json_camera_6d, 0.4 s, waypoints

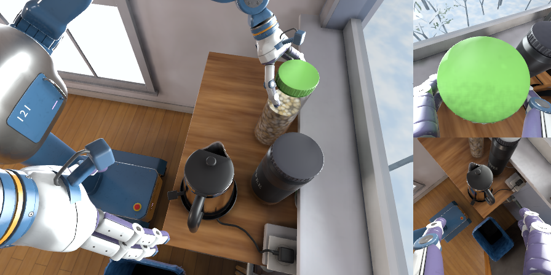R -118 93 319, 28 24 93, 67 65 -37, 126, tips 0 -75 146, 12 74 147, -12 74 147. L 217 -136 587, 51 73 44, -66 67 -34, 109, tips 0 64 147, 12 -62 147, -12 -62 147. Camera 722, 0 -45 -89
{"right": {"position": [-0.118, 0.093, 0.319], "rotation": [0.689, -0.724, -0.020, 0.668, 0.646, -0.370], "gripper": 0.126, "thumb": [0.000, -0.075, 0.146], "index": [0.012, 0.074, 0.147], "middle": [-0.012, 0.074, 0.147]}, "left": {"position": [0.217, -0.136, 0.587], "rotation": [0.550, 0.114, -0.828, -0.658, 0.670, -0.345], "gripper": 0.109, "thumb": [0.000, 0.064, 0.147], "index": [0.012, -0.062, 0.147], "middle": [-0.012, -0.062, 0.147]}}

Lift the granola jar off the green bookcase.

{"right": {"position": [-0.118, 0.092, 0.319], "rotation": [0.689, -0.725, -0.021, 0.668, 0.645, -0.371], "gripper": 0.126, "thumb": [0.000, -0.075, 0.146], "index": [0.012, 0.074, 0.147], "middle": [-0.012, 0.074, 0.147]}, "left": {"position": [0.218, -0.137, 0.585], "rotation": [0.545, 0.110, -0.831, -0.657, 0.672, -0.342], "gripper": 0.101, "thumb": [0.000, 0.056, 0.145], "index": [0.012, -0.055, 0.146], "middle": [-0.012, -0.055, 0.146]}}
